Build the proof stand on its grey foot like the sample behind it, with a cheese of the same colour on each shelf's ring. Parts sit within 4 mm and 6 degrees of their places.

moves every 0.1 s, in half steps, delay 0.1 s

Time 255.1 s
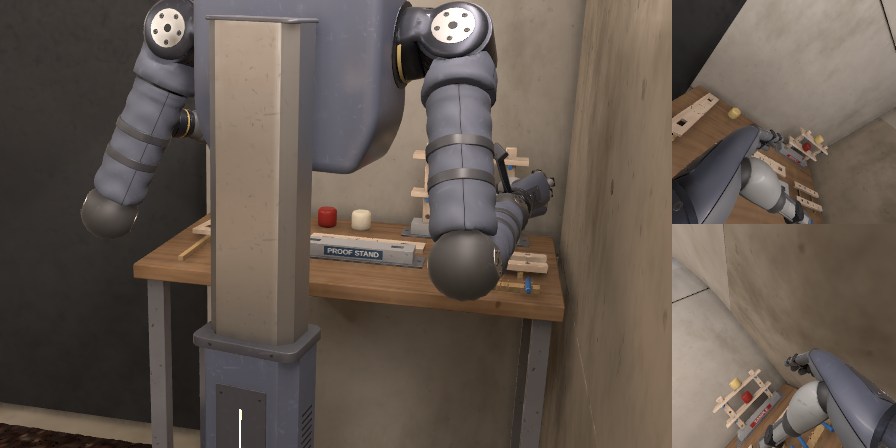C515 R581578630476515596594478527096t515488623i521606624m504606625r487607622l472604602e542579503 L453564690599513501502489401096t515512623i521394624m504394625r487393622l472396602e403589592

hold
B500500503
B500500509
B500500518
B500500528
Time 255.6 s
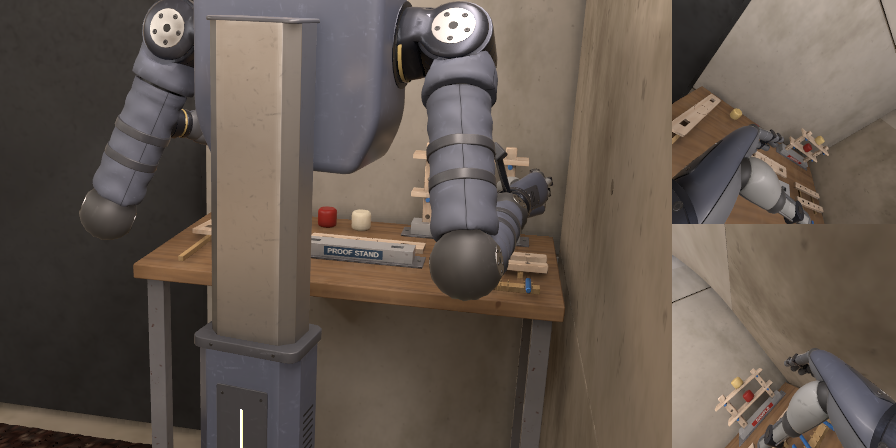C515 R580578632475515596593478528096t515488623i521606624m504606625r487607622l472604602e542579504 L451564690599513503504489401096t515512623i521394624m504394625r487393622l472396602e402589591

R498500501 L497500499 B500500537
B500500545
B500500552
B500500559
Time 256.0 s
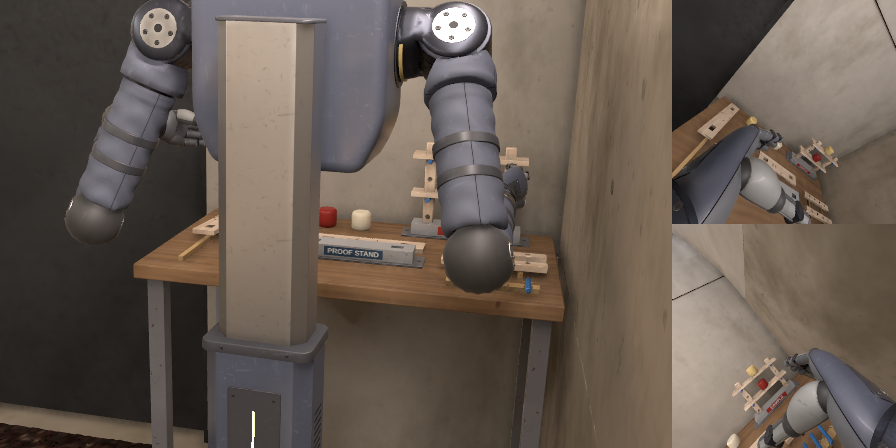C515 R568578645461515591588478541096t515488623i521606624m504606625r487607622l472604602e549579514 L432564684598513517518489402096t515512623i521394624m504394625r487393622l472396602e398589579

R498500501 L497500499 B500500565
B500500570
B500500574
B500500577
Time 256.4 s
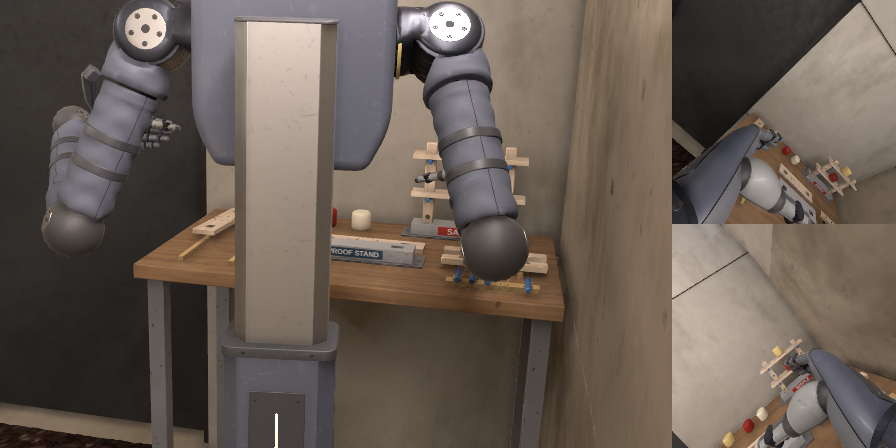C515 R547578661443515581578478559096t515488623i521606624m504606625r487607622l472604602e557579529 L406564670592513537538489408096t515512623i521394624m504394625r487393622l472396602e395589560

B500500579
B500500580
B500500580
B500500579
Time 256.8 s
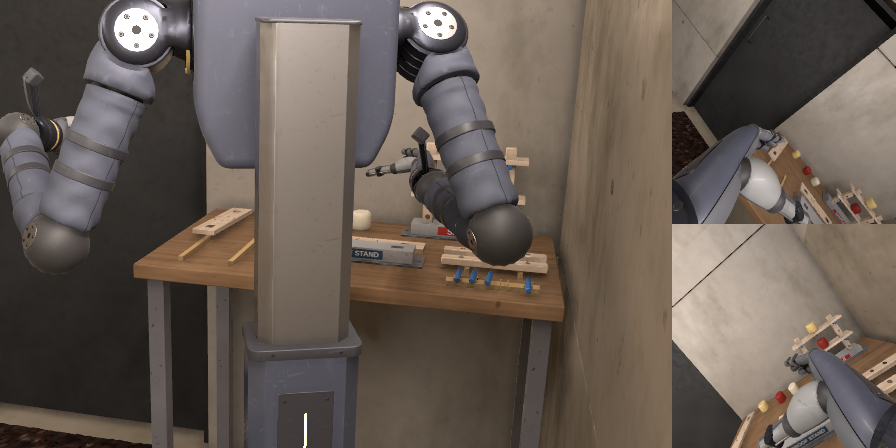C515 R524578672427515567564478574096t515488623i521606624m504606625r487607622l472604602e560579543 L384564651582513556557489419096t515512623i521394624m504394625r487393622l472396602e396589544

B500500577
B500500574
B500500570
B500500565
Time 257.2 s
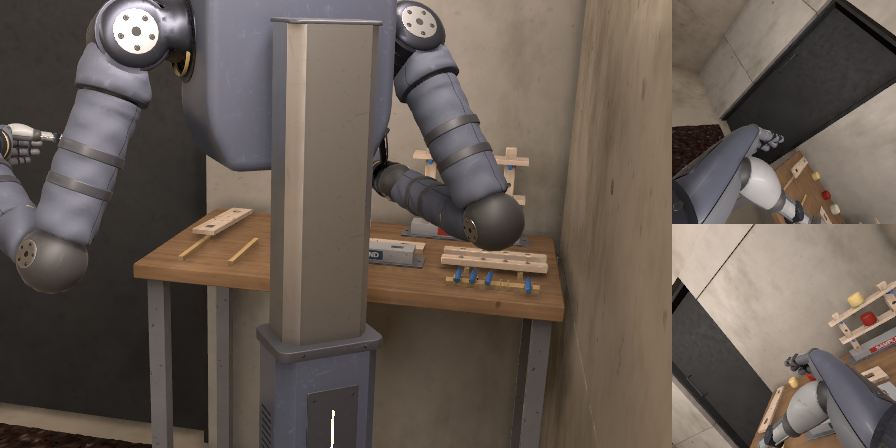C515 R492578679412515546542478588096t515488623i521606624m504606625r487607622l472604602e561579565 L362564623565513575576489436096t515512623i521394624m504394625r487393622l472396602e403589520

B500500558
B500500551
L501500502 B500500544
R503500501 B500500536
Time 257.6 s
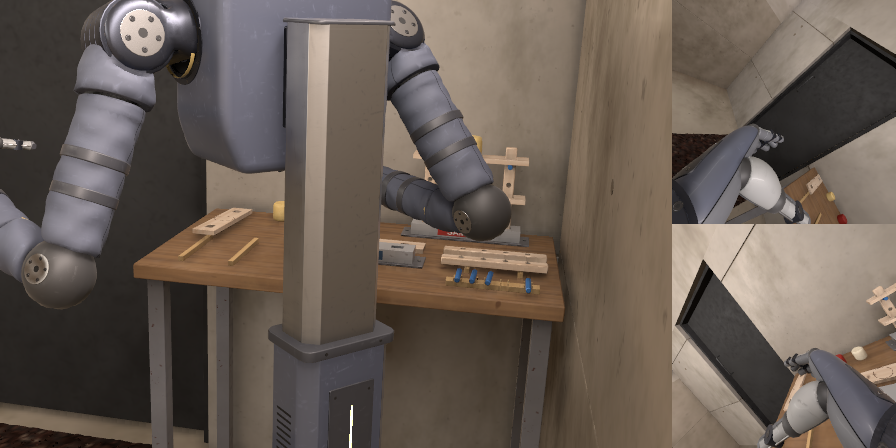C515 R474578679407515533529478593096t515488623i521606624m504606625r487607622l472604602e559579576 L354564604553513584585489448096t515512623i521394624m504394625r487393622l472396602e408589510

B500500527
L501500502 B500500518
B500500509
R503500501 L502498504 B503500502
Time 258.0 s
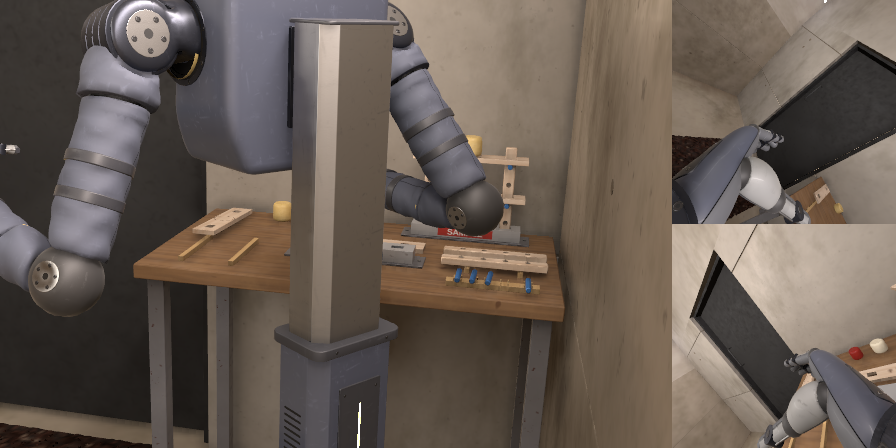C515 R465578678404515525522478595096t515488623i521606624m504606625r487607622l472604602e557579583 L351564595547513587588489454096t515512623i521394624m504394625r487393622l472396602e413589503

B511500500
B523500500
L495504504 B534500500
B544500500
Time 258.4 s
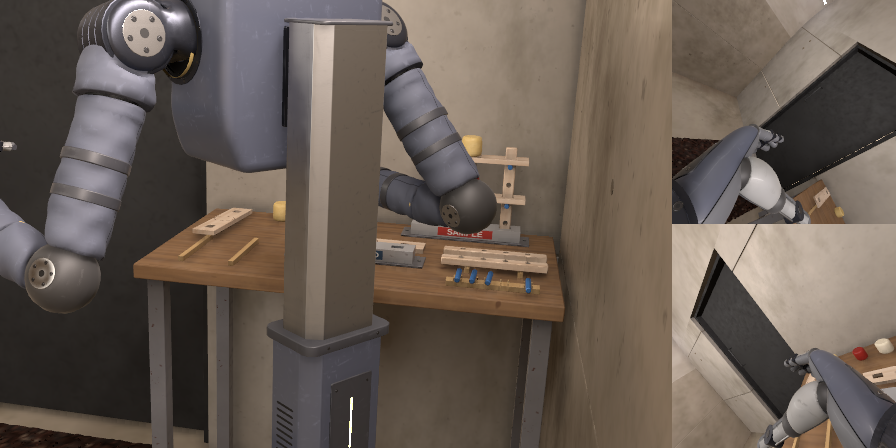C515 R460578684404514525522478595096t515488623i521606624m504606625r487607622l472604602e552579589 L346563601547513588588489455096t515512623i521394624m504394625r487393622l472396602e407589510

B552500500
B558500501
B562500501
B565500501
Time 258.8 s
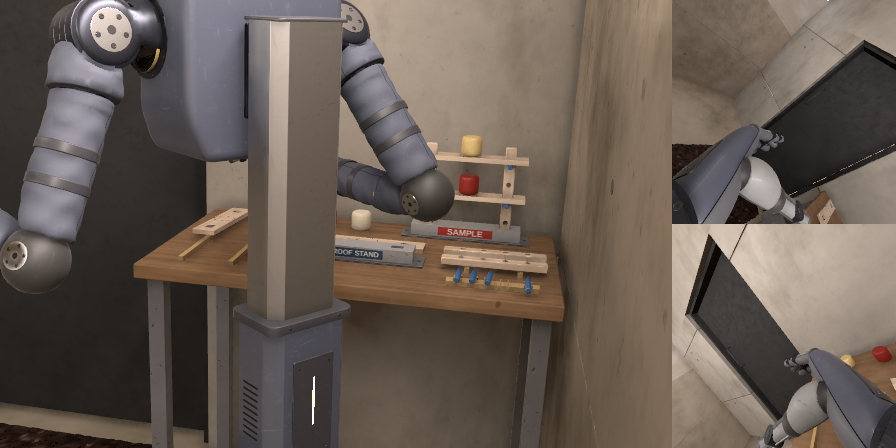C515 R443578704404515525522478595096t515488623i521606624m504606625r487607622l472604602e535579608 L329564620547513588588489455096t515512623i521394624m504394625r487393622l472396602e391589529

B565500501
R498500501 B563500501
B558500501
B552500500
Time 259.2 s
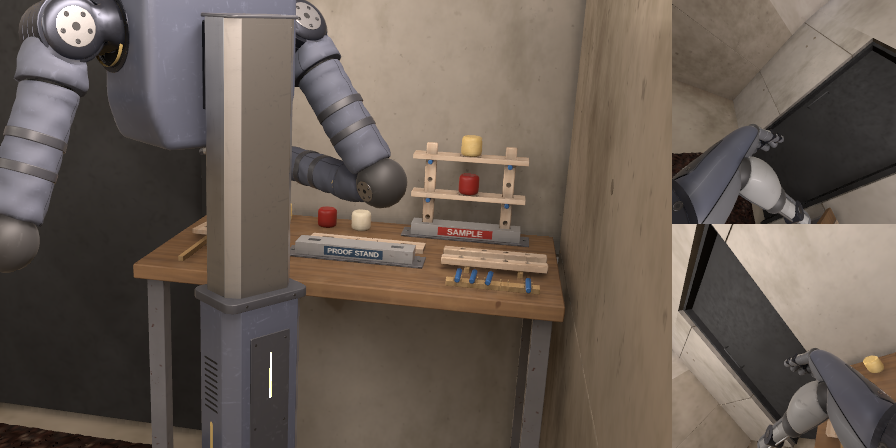C515 R426578723404515525521478595096t515488623i521606624m504606625r487607622l472604602e521579625 L312564639546513588588489455096t515512623i521394624m504394625r487393622l472396602e377589545

B545500500
B536500500
B525500501
B514500501
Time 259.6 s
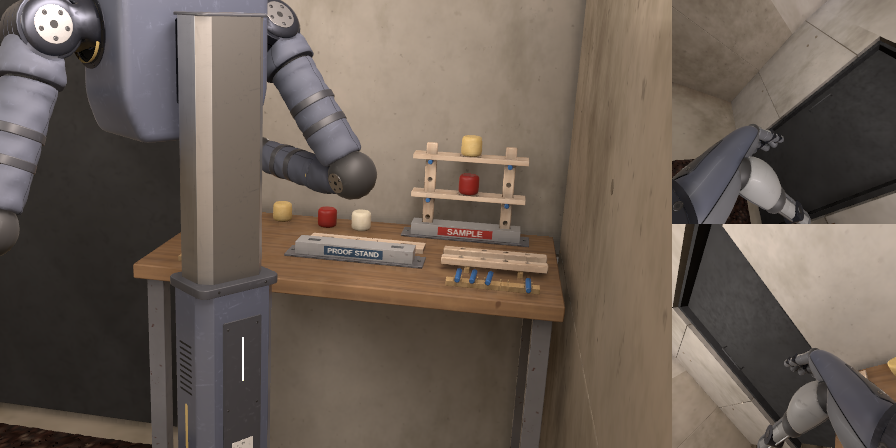C515 R414579737404515525521478595096t515488623i521606624m504606625r487607622l472604602e508579640 L300564653546513588588488455096t515512623i521394624m504394625r487393622l472396602e364589560

B504500499
B499500494
B499500486
B500500477
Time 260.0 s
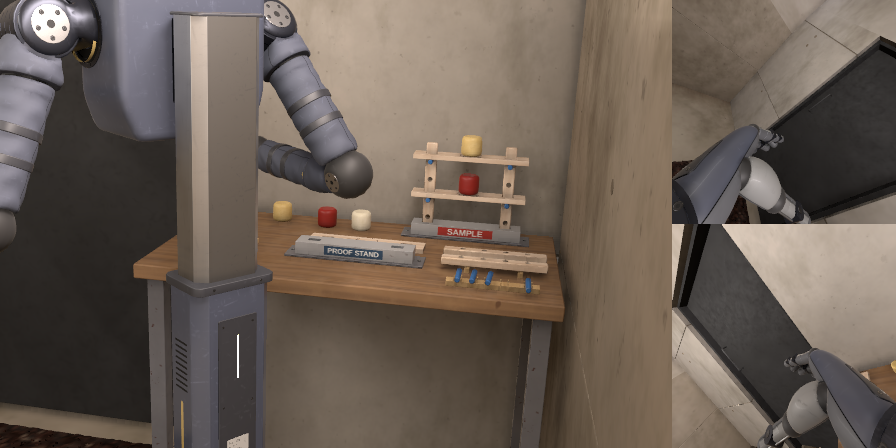C515 R414578737404515526522478595096t515488623i521606624m504606625r487607622l472604602e506579642 L300564655547513587588489454096t515512623i521394624m504394625r487393622l472396602e361589563

L496502506 B500500470
R500502504 L498502505 B500500464
B500500457
L504498498 B500500451
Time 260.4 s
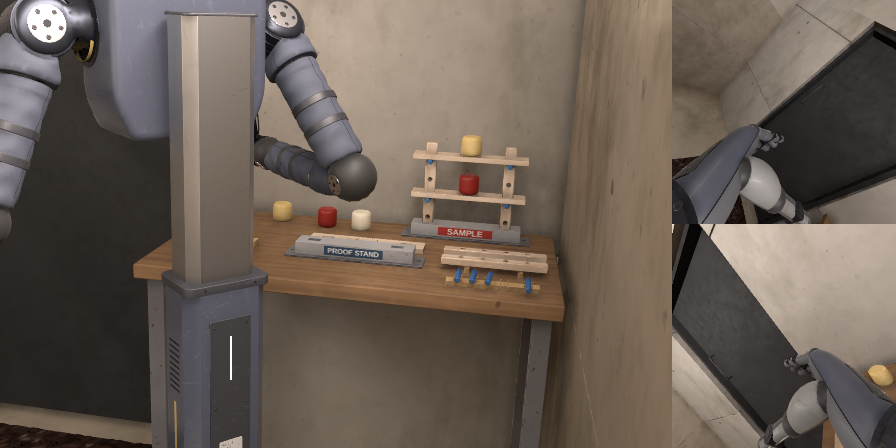C515 R428578739408515537533478592096t515488623i521606624m504606625r487607622l472604602e508579633 L304564670557513581582489444096t515512623i521394624m504394625r487393622l472396602e355589572

B500500445
R500500500 L501500502 B500500440
R500500500 B500500434
R502500499 L501500502 B500500430
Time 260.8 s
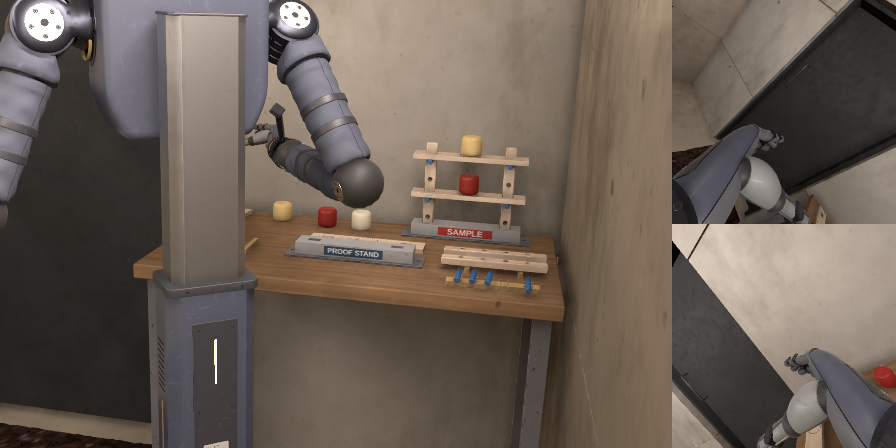C515 R451578737416515553549478584096t515488623i521606624m504606625r487607622l472604602e510579619 L317564692571513569571489430096t515512623i521394624m504394625r487393622l472396602e348589586

B500500427
B500500424
B500500421
B500500419
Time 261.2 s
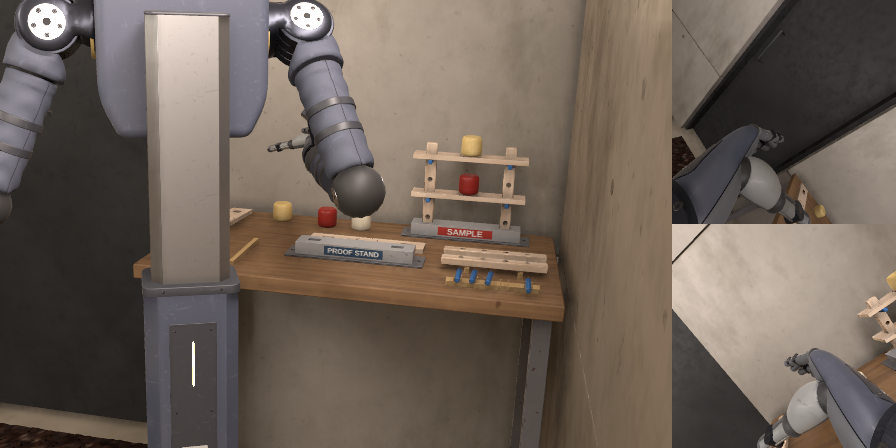C515 R475578731429515568565478573096t515488623i521606624m504606625r487607622l472604602e509579605 L335564714583513554555489417096t515512623i521394624m504394625r487393622l472396602e345589601

B500500417
B500500417
B500500417
B500500419
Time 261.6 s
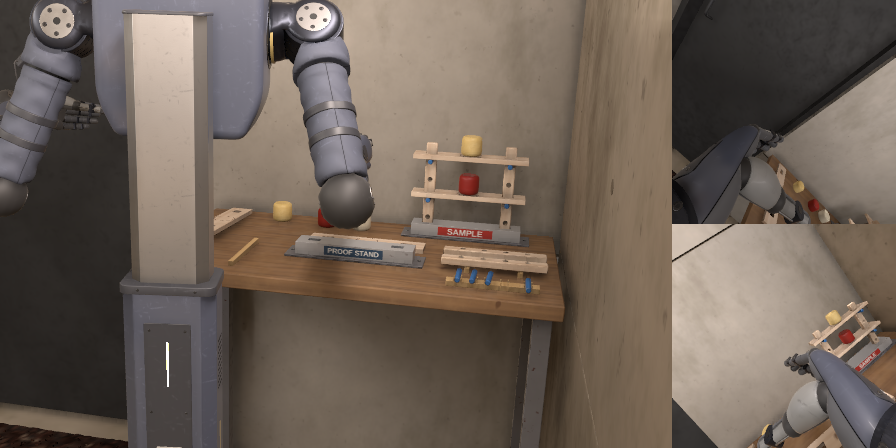C515 R506578713451515586583478551096t515488623i521606624m504606625r487607622l472604602e502579581 L366564737595513528530489405096t515512623i521394624m504394625r487393622l472396602e344589629

B500500420
B500500423
B500500426
B500500430
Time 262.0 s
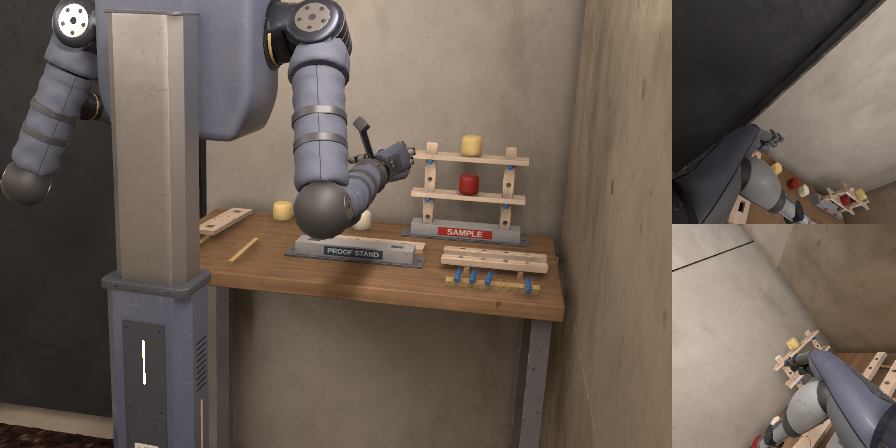C515 R524578696470515594592478533096t515488623i521606624m504606625r487607622l472604602e495579569 L393564748599513508509489401096t515512623i521394624m504394625r487393622l472396602e348589644

B500500434
B500500439
B500500444
B500500450
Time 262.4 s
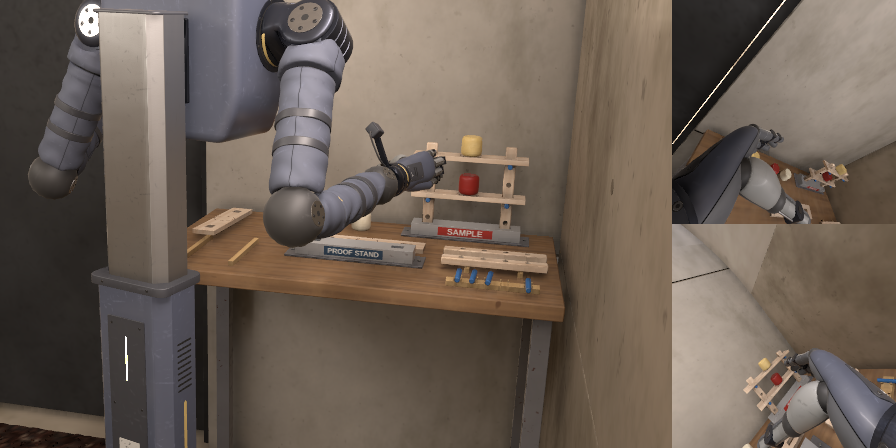C515 R540578673491515598597478512096t515488623i521606624m504606625r487607622l472604602e481579554 L422564753598513486487489401096t515512623i521394624m504394625r487393622l472396602e357589664

B500500456
B500500463
L497500499 B500500470
R499500503 B500500478
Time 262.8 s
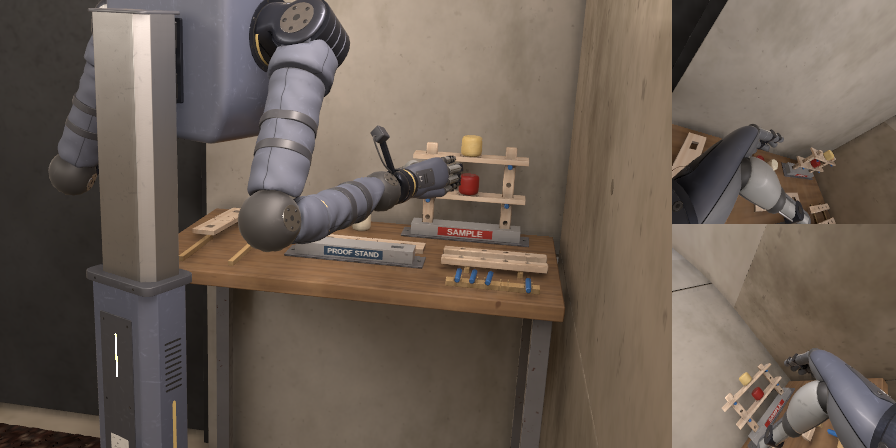C515 R545578661502515599598478502096t515488623i521606624m504606625r487607622l472604602e475579550 L437564753596513475477489403096t515512623i521394624m504394625r487393622l472396602e362589670

B500500485
L498500501 B500500493
hold
L498500501
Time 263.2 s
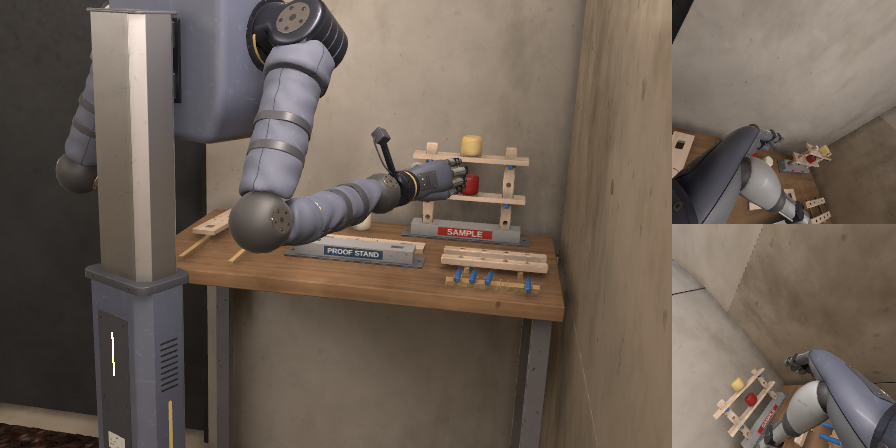C515 R547578657506515599598478498096t515488623i521606624m504606625r487607622l472604602e471579548 L442564753595513472473489404096t515512623i521394624m504394625r487393622l472396602e365589674

hold
hold
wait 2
Lr500503501
Li501500500m501500500r500525500l501510505
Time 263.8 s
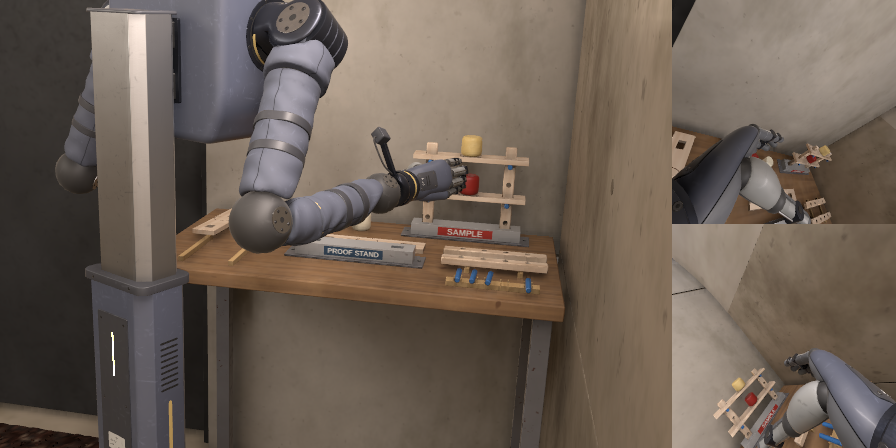C515 R547578657505515599598478498096t515488623i521606624m504606625r487607622l472604602e472579548 L442564753595513472473489404096t515512623i521394624m504394625r487394622l472396602e365589674

Li502500500m502500500r501555484l504540505
Lr502560458l507562484
Li502500500r503540446l506553457
Lr501514460l503527455
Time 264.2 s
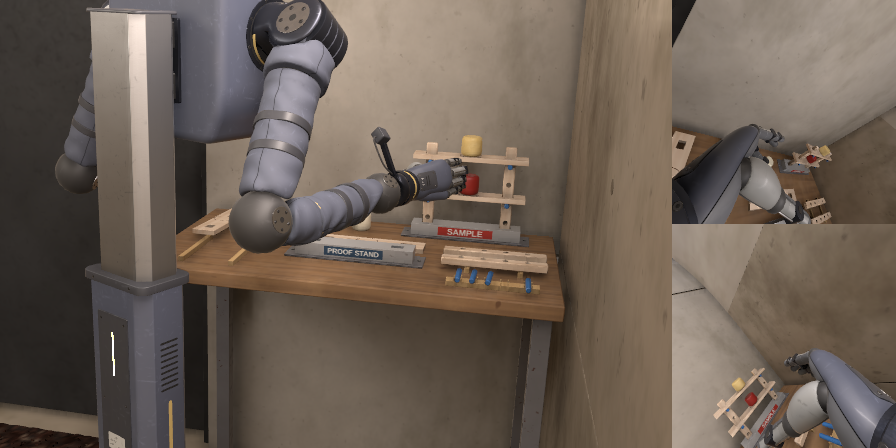C515 R547578657505515599598478498096t515488623i521606624m504606625r487607622l472604602e472579548 L442564753595513472473489404096t515512623i523395624m506394625r489458584l478457589e365589674

Lr501502483l500504471
Lr500500495l500500493
Ll501500498
Rr500498500 Ll501500498
Ri501500500m501500500r500475500l501490505 Ll501500498
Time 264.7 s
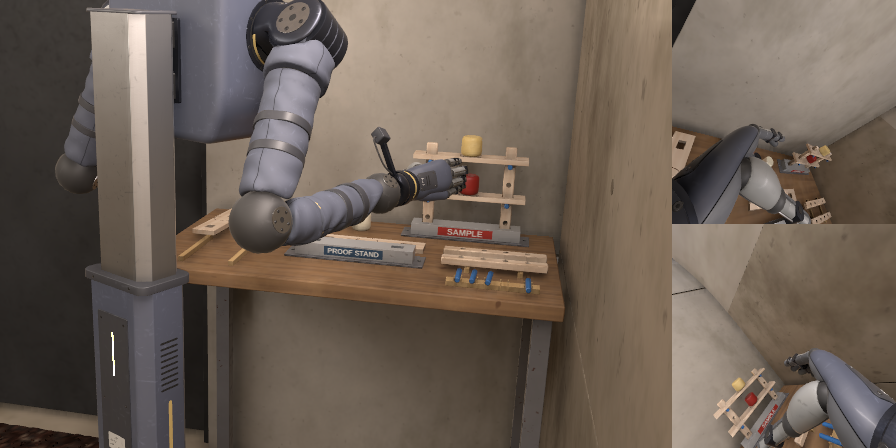C515 R547578657505515599598478498096t515488623i521606624m504606625r487606622l472604602e472579548 L442564753595513472473489404096t515512623i524395624m506394625r490460566l479462561e365589674

Ri502500500m502500500r501445484l504460505
Rr502440459l507438484 Ll500499499
Ri502500500r503460446l506447457
Rr501486460l503473455
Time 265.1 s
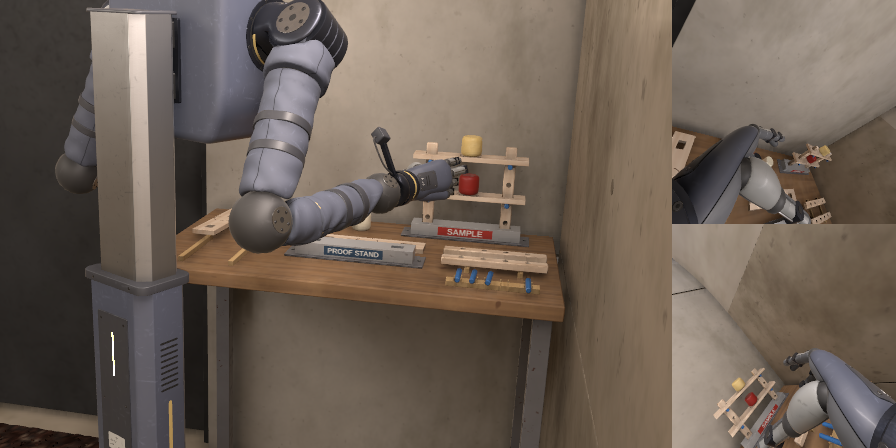C515 R547578657505515599598478498096t515488623i523605624m506606625r489542585l478543589e472579548 L442564753595513472473489404096t515512623i524395624m506394625r490460566l479461560e365589674

Rr501498482l500496471
Rr500500495
R502496504t500505501i500492501m500495500l501501496 L504502498501500502500t500495501i500508501m500505500
R509484516494500496500t500512501i500485501m500488500 L514510498503500507500t500488501m500512500
